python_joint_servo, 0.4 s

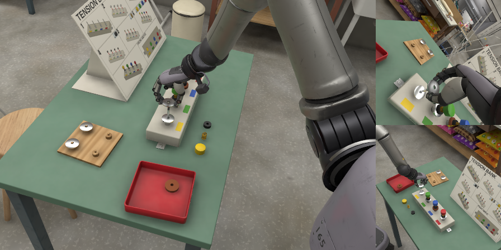R joints 153 28 -57 116 -80 31 49, 330 -488 126, 0 0 -100, 94 -34 0, 28, tips 13 18 104, 20 59 105, 5 60 105, -9 36 46. Torso joints 774. Base. Camera 399 200 724, -13 -70 -70, -99 9 10
arm.servo_j([2.663, 0.484, -0.992, 2.032, -1.396, 0.549, 0.859])
arm.gripper.move(0.028)
arm.move_thumb(0.013, 0.018, 0.104)
arm.move_index(0.020, 0.059, 0.105)
arm.move_middle(0.005, 0.060, 0.105)
arm.move_ring(-0.009, 0.036, 0.046)
torso.move(0.774)
base.move(0.000, 0.000, 0.000)

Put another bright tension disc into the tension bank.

arm.servo_j([2.652, 0.495, -0.989, 2.033, -1.375, 0.552, 0.834])
arm.gripper.move(0.013)
arm.move_thumb(0.014, 0.035, 0.100)
arm.move_index(0.019, 0.052, 0.103)
arm.move_middle(0.005, 0.052, 0.103)
arm.move_ring(-0.009, 0.036, 0.047)
